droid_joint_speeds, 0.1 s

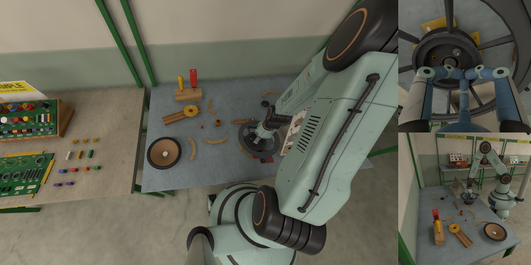R joints 24 33 130 -7 7 28, 347 -175 62, 8 -8 -99, 70 -70 11, 4, tips 0 -11 131, 8 5 131, -8 4 131. Torso joints 317. Base. Camera 34 203 751, 48 -5 -87, -10 -99 0

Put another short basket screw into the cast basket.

[0.01, -0.04, 0.04, 0.01, 0.00, -0.02, 1.00, 0.000, 0.000, 0.000, 0.000, 0.000, 0.000, 0.000, 0.000, 0.000, 0.000, 0.000, 0.000, 0.00]
